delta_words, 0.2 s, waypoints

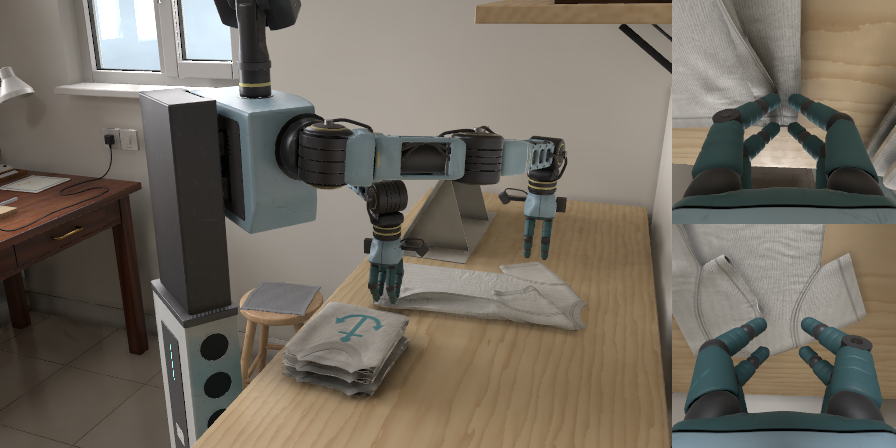R 440 568 1399, 0 100 -1, 33 1 94, 35, tips 19 -25 131, 19 25 131, -19 26 131, -19 -25 131. L 97 635 1318, 0 100 0, -33 0 -95, 7, tips 19 12 131, 19 -11 131, -19 -12 131, -19 12 131. Base. Camera 1483, -1 34 94, 100 2 0

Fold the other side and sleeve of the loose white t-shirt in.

R right 0 close 1t500499500i500500500m500500500r500500500 L right 5 up 3 away 6 tipnear 1 open 1t500499500i500499500m500500500r500500499 B500500500
